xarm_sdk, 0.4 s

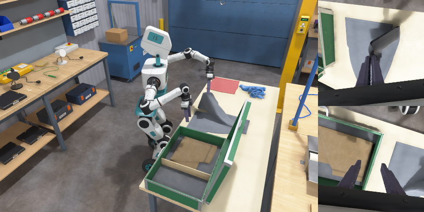R 356 -478 219, 14 -3 -99, 20 98 0, 56. L 517 -126 237, 0 -35 -94, 1 94 -35, 4. Base. Camera 363 -1908 1319, -13 81 -57, 99 13 -4
right.set_servo_cartesian([355.7, -478.4, 219.3, 179.9, 8.0, 168.3])
right.set_gripper_position(374)
left.set_servo_cartesian([516.8, -125.7, 236.7, -159.8, 0.2, 179.5])
left.set_gripper_position(27)
base.move(0.0, 0.0, 0.0)

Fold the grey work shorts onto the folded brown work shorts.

right.set_servo_cartesian([360.2, -474.8, 218.7, 179.9, 8.0, 168.8])
left.set_servo_cartesian([539.5, -102.6, 235.9, -159.8, 0.0, 181.8])
left.set_gripper_position(41)
base.move(-17.4, 0.9, -2.1)
